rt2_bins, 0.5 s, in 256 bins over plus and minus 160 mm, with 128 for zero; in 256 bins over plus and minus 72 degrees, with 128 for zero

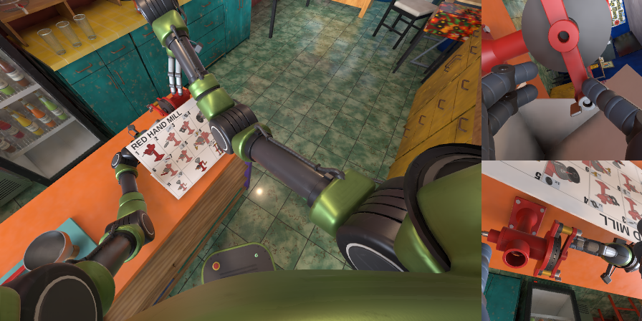R 723 52 349, -9 8 -99, -93 34 11, 126, tips 0 -75 146, 12 74 147, -12 74 147. L 717 180 155, 70 -71 -7, -27 -35 89, 39, tips 0 27 145, 12 -29 146, -12 -29 147. Base. Camera 102 -12 782, 49 -12 -87, -23 -97 0

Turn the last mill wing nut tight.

0 128 128 128 128 128 128 0 128 128 128 128 128 128 128 128 128 112 113 129 102 150 124 169 128 130 128 128 128 128 128 128 128 128 128 128
